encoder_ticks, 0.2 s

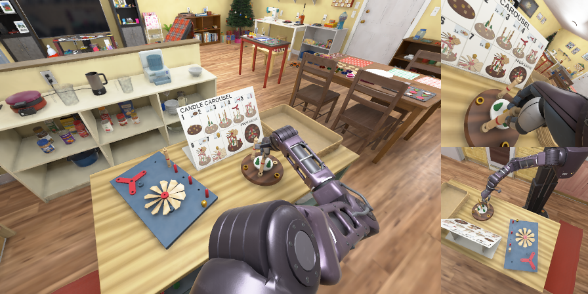R joints -48 35 69 98 43 -65 25, 128 -644 161, 2 -1 -100, 41 -91 1, 9, tips 12 28 104, 20 50 105, 4 50 105, -8 36 47, -18 35 43. Torso joints 826. Base. Head -66 42. Camera 82 -81 693, 30 -68 -67, -92 -40 0
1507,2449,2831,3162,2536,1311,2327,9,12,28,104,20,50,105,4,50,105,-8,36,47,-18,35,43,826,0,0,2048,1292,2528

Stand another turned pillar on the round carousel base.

1510,2443,2827,3161,2534,1320,2325,0,14,45,98,18,42,102,4,42,101,-9,35,47,-18,34,43,826,0,0,2048,1292,2528
